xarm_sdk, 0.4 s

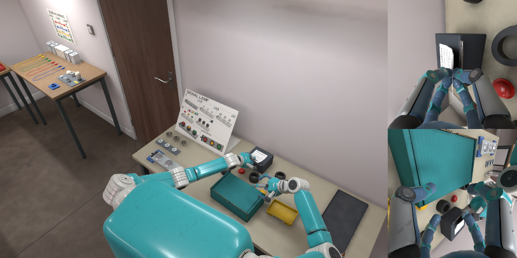R 524 -82 159, 10 76 -65, 77 35 53, 66, tips 0 -41 123, 38 0 123, 0 38 123, -38 0 123. L 716 45 105, 80 -24 -55, -56 -62 -55, 2, tips 0 8 123, 7 0 123, 0 -7 123, -7 0 123. Base. Camera -286 -325 1237, 61 46 -65, 55 -83 -7
right.set_servo_cartesian([524.0, -81.9, 158.9, 140.4, -33.1, 138.8])
right.set_gripper_position(445)
right.move_thumb(0.0, -41.1, 123.2)
right.move_index(38.4, 0.0, 123.1)
right.move_middle(0.0, 38.3, 123.2)
right.move_ring(-38.2, 0.0, 122.9)
left.set_servo_cartesian([716.0, 44.8, 104.6, -134.9, -39.1, -74.3])
left.set_gripper_position(14)
left.move_thumb(0.0, 8.4, 123.0)
left.move_index(6.7, 0.0, 123.1)
left.move_middle(0.0, -7.1, 122.7)
left.move_ring(-7.1, 0.0, 122.9)
base.move(0.0, 0.0, 0.0)

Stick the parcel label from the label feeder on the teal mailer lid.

right.set_servo_cartesian([525.0, -73.5, 157.1, 140.0, -33.1, 140.2])
right.set_gripper_position(393)
right.move_thumb(0.0, -37.6, 122.7)
right.move_index(34.3, 0.0, 122.6)
right.move_middle(0.0, 34.3, 122.6)
right.move_ring(-35.3, 0.0, 123.0)
left.set_servo_cartesian([717.1, 44.0, 150.9, -134.5, -39.2, -74.6])
left.set_gripper_position(0)
left.move_thumb(0.0, 0.8, 119.1)
left.move_index(-3.8, 0.0, 116.5)
left.move_middle(0.0, 2.6, 116.9)
left.move_ring(2.9, 0.0, 117.0)
base.move(-0.1, 0.0, 0.0)
